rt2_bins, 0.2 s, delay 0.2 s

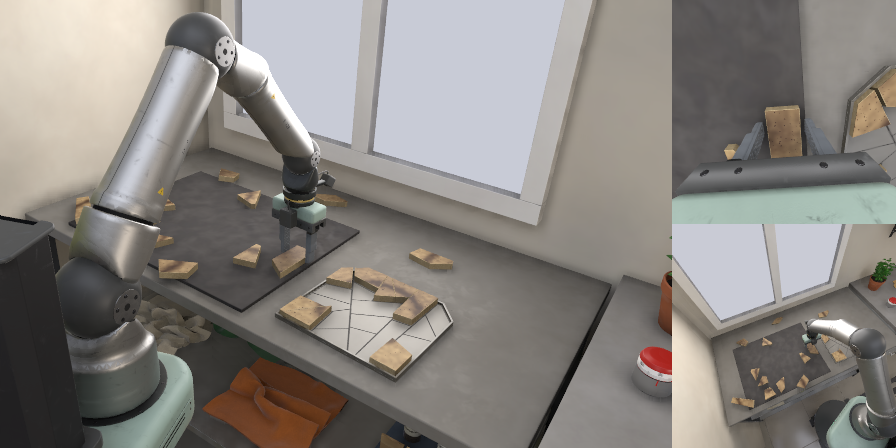R 528 -149 29, 0 0 -100, -40 -92 0, 58. Base. Camera -553 -440 685, 87 17 -46, 22 -97 6

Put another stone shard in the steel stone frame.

0 128 128 134 128 128 128 170 128 128 128
